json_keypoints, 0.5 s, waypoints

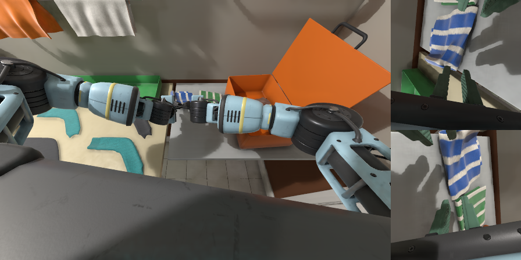R 609 80 830, 70 18 -69, 68 12 72, 21. L 591 182 831, 73 5 -68, -67 -13 -73, 21. Base. Head 9 57. Camera 178 12 1307, 53 9 -84, 16 -99 0
{"right": {"points": [525.4, 57.5, 912.7, 595.3, 77.0, 814.9, 623.4, 82.2, 844.7]}, "left": {"points": [503.7, 176.7, 913.4, 577.3, 179.5, 816.5, 604.9, 184.8, 846.2]}, "base": [0.0, 0.0, 0.000], "head": [0.162, 1.001]}

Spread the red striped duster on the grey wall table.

{"right": {"points": [480.8, 44.5, 958.9, 549.5, 63.9, 859.9, 579.7, 69.4, 891.8]}, "left": {"points": [457.3, 163.2, 958.2, 529.3, 166.8, 859.7, 559.7, 172.3, 892.3]}, "head": [0.161, 1.000]}
